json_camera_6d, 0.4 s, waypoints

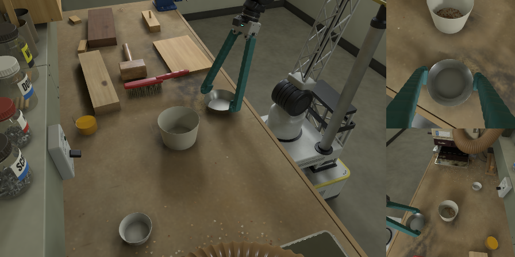R 105 -120 1176, -29 84 45, -66 -52 54, 131. Camera 775, 0 -72 -69
{"arm": {"position": [0.105, -0.120, 1.176], "rotation": [-0.691, 0.143, -0.708, -0.662, -0.519, 0.541], "gripper": 0.131}}

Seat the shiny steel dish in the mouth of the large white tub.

{"arm": {"position": [0.105, -0.145, 1.151], "rotation": [-0.686, 0.147, -0.713, -0.668, -0.515, 0.537], "gripper": 0.123}}
